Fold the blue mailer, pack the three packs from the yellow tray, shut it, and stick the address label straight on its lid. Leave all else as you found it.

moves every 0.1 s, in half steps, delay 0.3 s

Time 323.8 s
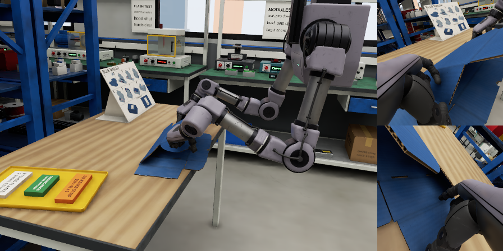C518 R501617616499600500409499459073t514487623i526605624m505544574r489540567l473538559e597586604 L502603517520588544574516434020t515478608i523430607m505457571r489460563l473462557e587588470

Rt501509503 Lm500500501l500500501
Rt502509503 Li500498502m500500502r500500502l500500502
Lm500500503r500500502l500500502
Lr500501502l500500502
Lt500501501i500497501m500500505r500501504l500501503
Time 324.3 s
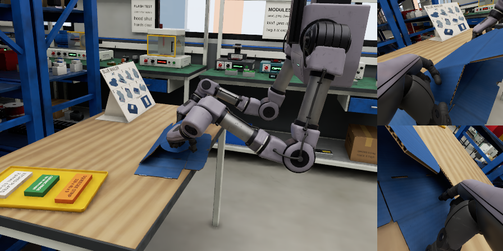C518 R501617616499600500409499459073t514487622i526605625m505544574r489540567l473538559e597586604 L502603517519588544574517435020t515479608i523431608m505457568r489459561l473462555e587588470

Rt502509503 Lt500505501i501492501l500501503
Li501491502
Li501490502
hold
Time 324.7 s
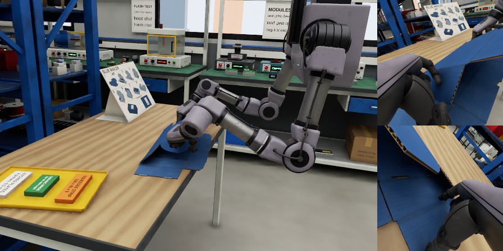C518 R501617616499600500409499459072t515487623i526605625m505544574r489540567l473538559e597586604 L502603517519588544574517435020t515479608i523430609m505457572r489460563l473462557e587588470

Li500494501
hold
Ri500502499
Rt503509503 Li500497502
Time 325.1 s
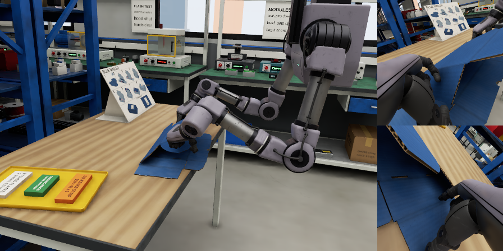C518 R501617616499600500409499459072t515487623i526605625m505544574r489540567l473538559e597586604 L502603517519588544574517435028t515484609i524423609m505457575r489460566l473463559e587588470

Li500498502
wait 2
Li500498502
Li500499501
Rt503510503
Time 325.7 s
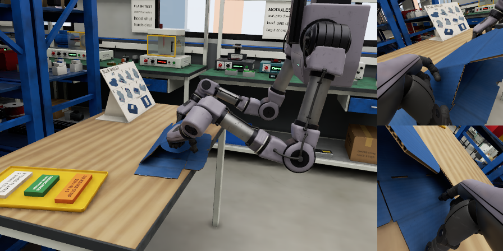C518 R501617616499600500409499458072t515487623i526604625m505544574r489540567l473538559e597586604 L502603517519588544574517435029t515484609i524422610m505457575r489460566l473463559e587588470

hold
Li500499501
Ri500503498
hold
Ri500504498 Li500500501
hold
Ri500505498
hold
Rt502510502
Ri500504497 Li500499500
Li500500499
Li500500499
Rt502510503 Li500501500
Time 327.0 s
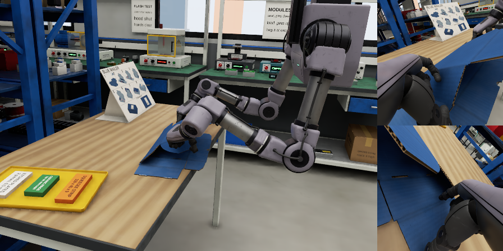C518 R501617616500600500409500458072t515488623i526606624m505544574r489540567l473538559e597586604 L502603517519588544574517435029t515484609i524423610m505457575r489460566l473463559e587588470

hold
hold
Ri500505497 Li500500501
hold
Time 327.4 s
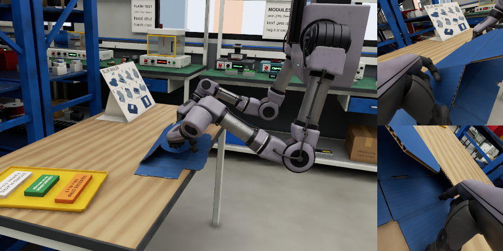C518 R501617616500600500409500458072t515488623i526606624m505544574r489540567l473538559e597586604 L502603517519588544574517435029t515484609i524423609m505457575r489460566l473463559e587588470

hold
Ri501506497
hold
hold
Li500501501
hold
hold
hold
hold
Ri501506497
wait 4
Ri501506497
Rt502509502 Li500500501
hold
Rt502508502 Li500499500
hold
hold
Rt502508502
Ri501507497
Rt502507502
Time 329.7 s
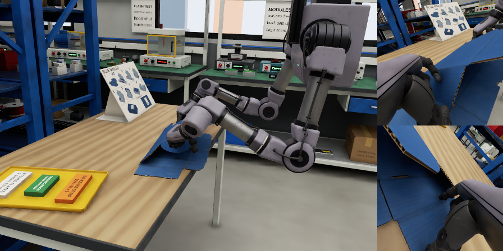C518 R501617616500600500409500458072t515488623i526606624m505544574r489540567l473538559e597586604 L502603517519588544574517435028t515484609i524423609m505457575r489460566l473463559e587588470

hold
R508524495t501507502i500504498
Ri500503498 Li500500501
Ri500502499
Rt501506502i500502499
Ri500501499
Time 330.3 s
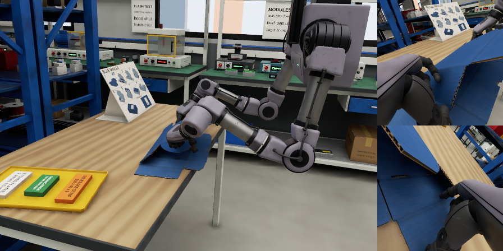C518 R501617616500600501409500459074t515487623i526609623m505544574r489540567l473538559e597586604 L502603517519588544574517435028t515484609i524424609m505457575r489460566l473463559e587588470

Rt501506501i500501499
Ri500501499
Li500499501
Rt501506501
Ri500501499
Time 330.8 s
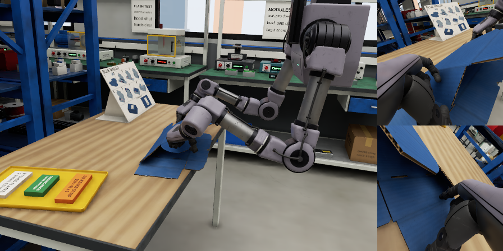C518 R501617616500600500409500459075t515486622i526608623m505544574r489540567l473538559e597586604 L502603517519588544574517435028t515484609i524424610m505457575r489460566l473463559e587588470

Li500498500
Ri500500499
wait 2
Ri500500499 Li500498501
Ri500499499
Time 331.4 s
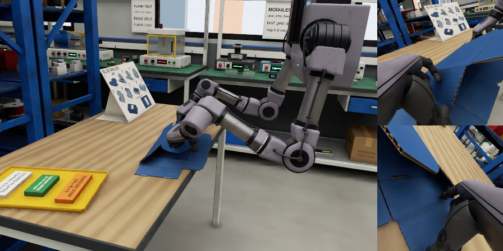C518 R501617616500600501409500459074t515487622i526608623m505544574r489540567l473538559e597586604 L502603517519588544574517435028t515484609i524424609m505457575r489460566l473463559e587588470

hold
hold
Ri500499500
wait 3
Li500498502
hold
Ri500499500
Ri500499500
L492486502500500500500i500497501
Rt502506502 L469452505502500501500
L445430509
L428430510i500499500
